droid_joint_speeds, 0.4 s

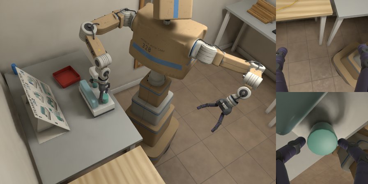R joints 96 17 -111 93 -70 4 -34, 395 -168 121, 0 0 -100, -94 -33 0, 59, tips 0 -39 146, 0 37 147. L joints 116 120 -93 126 -74 22 163, 270 451 269, 53 -42 -73, -54 -83 9, 126, tips 0 75 146, 0 -74 147. Torso joints 561. Base. Camera 1117 474 1320, -56 -31 -76, -56 83 7

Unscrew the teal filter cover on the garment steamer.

[-0.01, 0.00, 0.01, 0.00, -0.01, -0.01, 0.11, 0.53, 0.000, 0.000, 0.000, 0.000, 0.000, 0.000, 0.00, 0.00, 0.00, 0.00, 0.00, 0.00, 0.00, 0.00, 0.000, 0.000, 0.000, 0.000, 0.000, 0.000, 0.000, 0.000, 0.000, 0.000]
